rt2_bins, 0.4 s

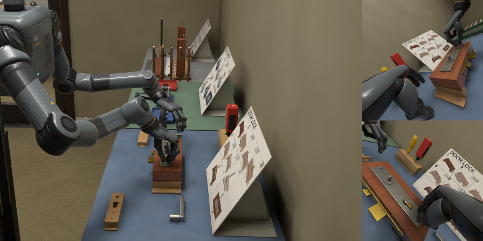R 533 -9 106, 0 0 -100, 96 27 1, 2, tips 17 37 124, 24 57 125, 6 54 125, -13 41 63. L 547 292 90, 18 -31 -93, -76 56 -33, 64, tips 17 -6 124, 27 -87 125, 6 -87 124, -13 -40 67. Base. Camera 586 -1481 826, 0 93 -37, 100 1 3

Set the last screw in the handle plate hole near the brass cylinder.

0 128 128 128 128 128 128 220 128 123 128 129 133 128 128 134 128 128 128 129 128 128 128 128 128 128 84 128 128 128 128 128 128 128 128 128 128 128 128 128 128 128
